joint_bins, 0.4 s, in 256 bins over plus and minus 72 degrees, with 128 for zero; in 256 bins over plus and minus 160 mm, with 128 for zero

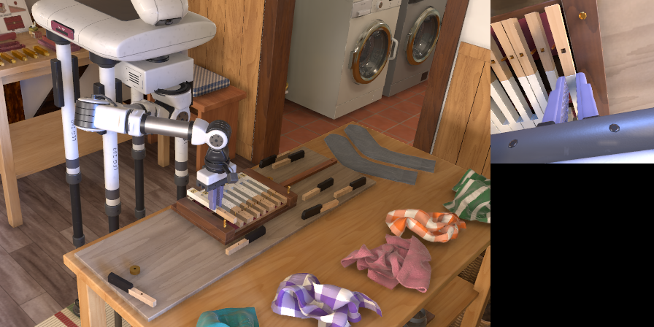R joints 84 109 -81 121 -69 87 38, 613 -136 87, 1 0 -100, 0 -100 0, 11. Torso joints 578. Base. Camera 1625 -1131 1043, -58 64 -50, 71 70 7

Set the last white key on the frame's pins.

128 127 125 129 126 126 129 17 128 128 128 128
